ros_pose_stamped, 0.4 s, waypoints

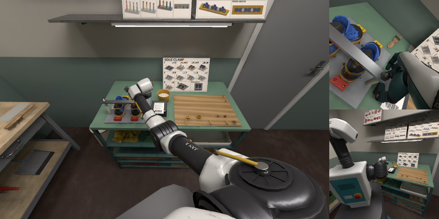R 690 -241 139, -1 6 -100, 93 -35 -3, 23, tips 17 21 107, 17 74 107, 6 43 69, -10 40 59, -21 40 53. Base. Head -30 45. Camera 63 -44 710, 61 -35 -71, -50 -87 0
pose: {position: {x: 0.6900, y: -0.2405, z: 0.1393}, orientation: {x: -0.823, y: -0.568, z: -0.011, w: 0.029}}
gripper: {position: 0.0226}
thumb: {thumb_x: 0.0169, thumb_y: 0.0212, thumb_z: 0.1068}
index: {index_x: 0.0165, index_y: 0.0741, index_z: 0.1073}
middle: {middle_x: 0.0063, middle_y: 0.0434, middle_z: 0.0689}
ring: {ring_x: -0.0098, ring_y: 0.0399, ring_z: 0.0594}
little: {little_x: -0.0215, little_y: 0.0396, little_z: 0.0535}
base: {forward: 0.0000, left: 0.0000, turn_left: 0.000}
head: {pan: -0.524, tilt: 0.785}

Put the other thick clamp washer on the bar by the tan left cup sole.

pose: {position: {x: 0.6839, y: -0.2518, z: 0.1698}, orientation: {x: -0.823, y: -0.568, z: -0.012, w: 0.029}}
gripper: {position: 0.0220}
thumb: {thumb_x: 0.0167, thumb_y: 0.0203, thumb_z: 0.1066}
index: {index_x: 0.0165, index_y: 0.0731, index_z: 0.1073}
middle: {middle_x: 0.0063, middle_y: 0.0434, middle_z: 0.0739}
ring: {ring_x: -0.0098, ring_y: 0.0400, ring_z: 0.0637}
little: {little_x: -0.0208, little_y: 0.0390, little_z: 0.0585}
base: {forward: 0.0004, left: -0.0001, turn_left: 0.000}
head: {pan: -0.522, tilt: 0.784}
